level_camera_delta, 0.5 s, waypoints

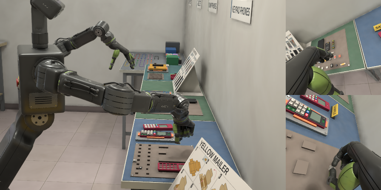R 161 577 1498, 0 100 -1, 35 1 94, 0, tips 18 35 106, 19 55 108, 6 44 64, -10 41 58, -21 41 52. L -101 360 2012, 0 100 0, -95 0 -31, 96, tips 15 12 123, 21 -106 124, 4 -106 125, -13 -107 122, -28 -104 102. Base. Camera 1505, 1 24 97, 100 -3 0

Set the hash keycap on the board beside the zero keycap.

R437500573500565500500t500505498i501496498m500500500r501499501l501500500 L500500500500500500500 B500500500
